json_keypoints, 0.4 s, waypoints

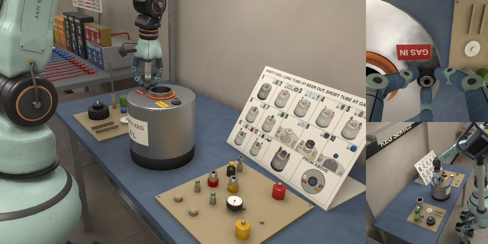R 356 118 219, -3 9 -100, 49 87 7, 26, tips 0 -21 147, 17 10 148, -19 10 148. Base. Camera -136 -755 556, 53 73 -43, 81 -59 1
{"arm": {"points": [359.2, 107.2, 338.9, 344.4, 98.4, 217.9, 367.1, 138.2, 221.0], "thumb": [0.0, -21.2, 146.8], "index": [17.3, 10.3, 147.9], "middle": [-19.4, 9.6, 148.0]}, "base": [0.0, 0.0, 0.000]}

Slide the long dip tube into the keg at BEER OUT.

{"arm": {"points": [360.0, 106.7, 342.8, 342.2, 92.8, 221.4, 370.8, 142.8, 225.3], "thumb": [0.0, -26.0, 146.7], "index": [24.2, 13.6, 147.5], "middle": [-23.2, 13.3, 147.3]}}
